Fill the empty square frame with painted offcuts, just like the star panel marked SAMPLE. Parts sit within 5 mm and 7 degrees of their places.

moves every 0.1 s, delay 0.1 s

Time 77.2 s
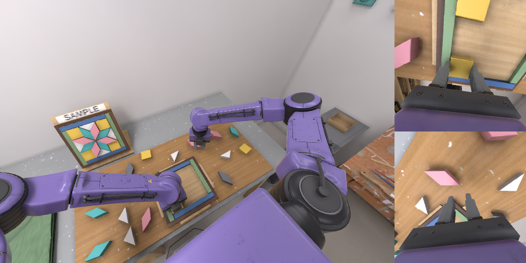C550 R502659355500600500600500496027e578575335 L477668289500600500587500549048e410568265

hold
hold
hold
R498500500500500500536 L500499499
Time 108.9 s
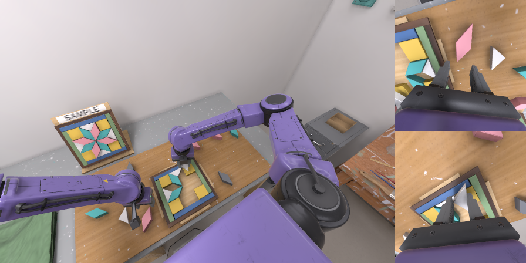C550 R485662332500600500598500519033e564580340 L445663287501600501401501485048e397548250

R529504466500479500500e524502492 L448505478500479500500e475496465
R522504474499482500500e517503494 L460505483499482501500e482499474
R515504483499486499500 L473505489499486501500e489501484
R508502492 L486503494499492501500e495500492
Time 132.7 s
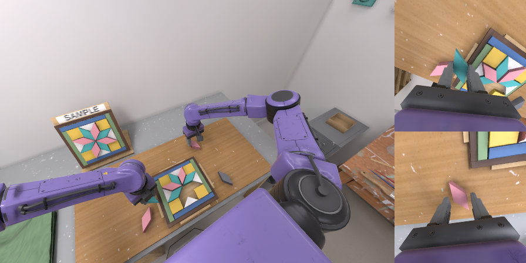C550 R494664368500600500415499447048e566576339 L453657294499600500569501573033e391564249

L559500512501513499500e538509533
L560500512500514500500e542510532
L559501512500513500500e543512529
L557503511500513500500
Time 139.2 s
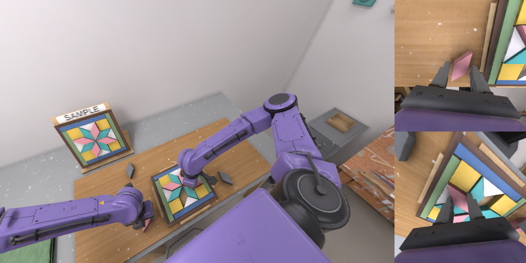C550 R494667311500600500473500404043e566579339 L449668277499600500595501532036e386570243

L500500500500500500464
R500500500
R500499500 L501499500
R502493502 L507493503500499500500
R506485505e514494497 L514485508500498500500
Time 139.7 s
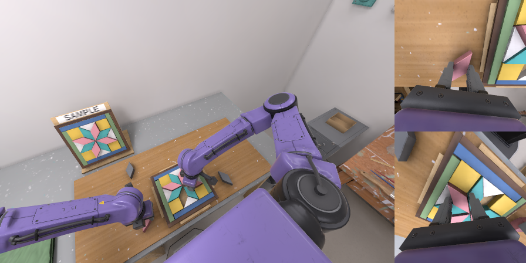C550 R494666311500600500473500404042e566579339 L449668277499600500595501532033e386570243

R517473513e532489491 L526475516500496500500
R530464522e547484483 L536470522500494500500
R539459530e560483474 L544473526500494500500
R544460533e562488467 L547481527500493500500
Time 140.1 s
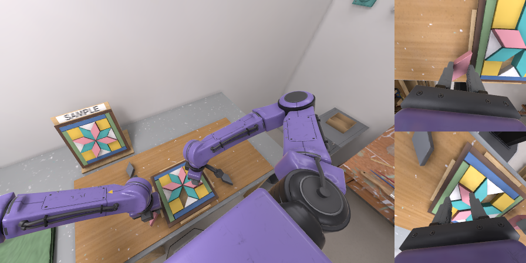C550 R501657316500600501473500404042e575575337 L458660282499600500593501537033e391566249

R543469532e556495464 L547490527500493499500
R540480530 L546497527501493499500
R531490523 L543501526501494499500e538509527
R521496516 L540503524501494500500e536509523
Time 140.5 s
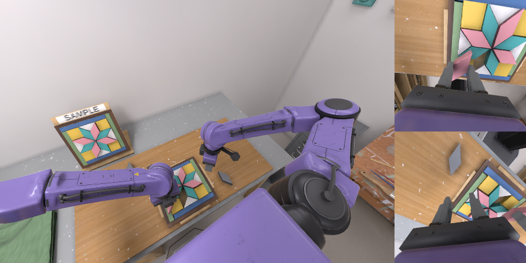C550 R514647327499600500473500404042e595573325 L473657292499600499590501544033e403564260

R512500509 L530504518
R505501504 L520504512501497499500
L510502507
L504501503500499499500
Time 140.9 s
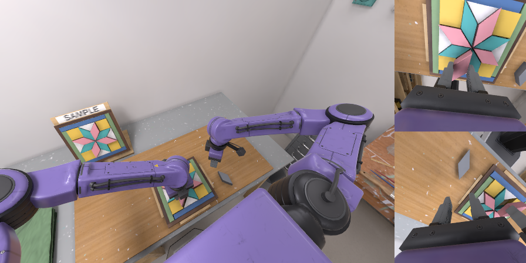C550 R519647330500600500473500404042e600573320 L484658298500600500587500549033e414567267

hold
hold
hold
hold
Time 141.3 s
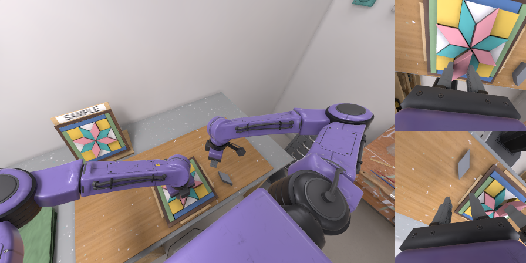C550 R519647330500600500473500404042e600573320 L484658298500600500587500549033e414567267

hold
L499501499
L499503500501500500500
L500510500
L500516500
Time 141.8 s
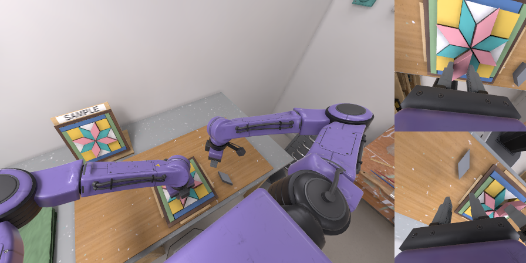C550 R519647330500600500473500404042e600573320 L484658298500600500587500549033e414568267

L500520500
L500519500e503513503
L500515500e502512501
L500509500500500500510
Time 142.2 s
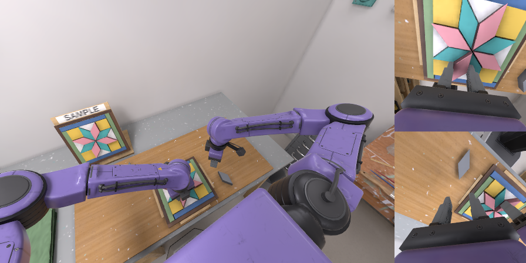C550 R519647330500600500473500404042e600573320 L484665298500600500587500549033e416571268

L500505499
L500501500
L499494504
L497485509
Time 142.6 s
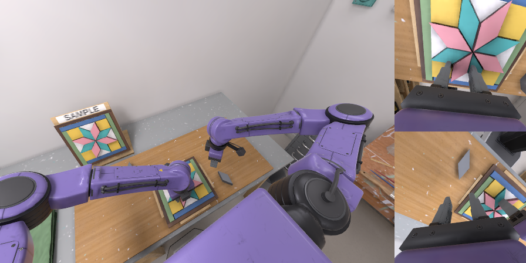C550 R519647330500600500473500404042e600573320 L484666298500600500587500549043e416573268

L494472517
L493462523e495482497
L492452527e496480497
L491448529e496478496
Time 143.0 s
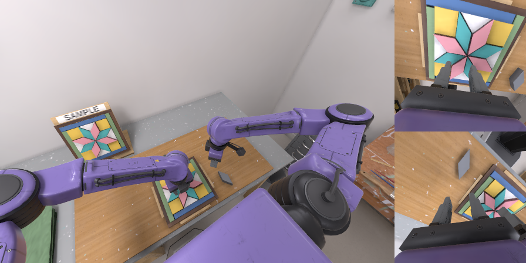C550 R519647330500600500473500404042e600573320 L482655305500600500587500549043e414567267

L491448528e499477497
L493452525e502479498
L495462519e502483498
L496473513e502489499
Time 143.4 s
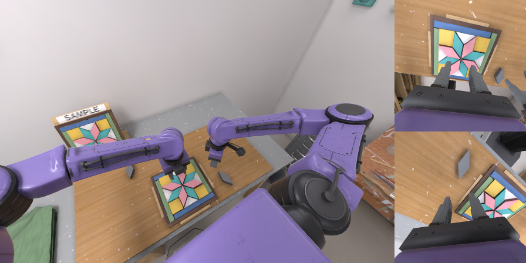C550 R519647330500600500473500404042e600573320 L479638314500600500587500549043e414560266

L498485507
hold
hold
hold
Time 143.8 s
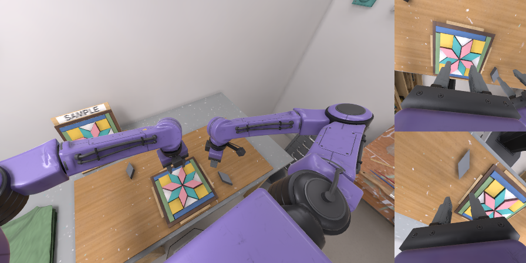C550 R519647330500600500473500404042e600573320 L479635316500600500587500549043e414559266

hold
hold
hold
hold
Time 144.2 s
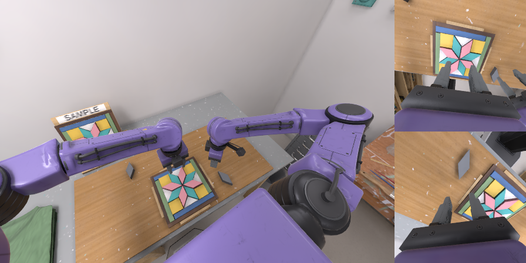C550 R519647330500600500473500404042e600573320 L479635316500600500587500549043e414559266

hold
hold
hold
hold
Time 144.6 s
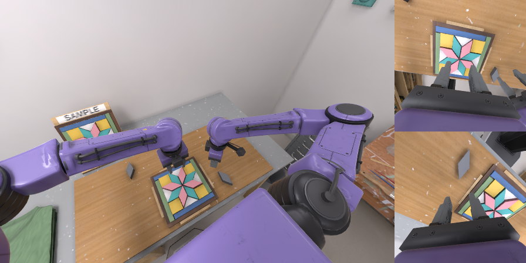C550 R519647330500600500473500404042e600573320 L479635316500600500587500549043e414559266

done
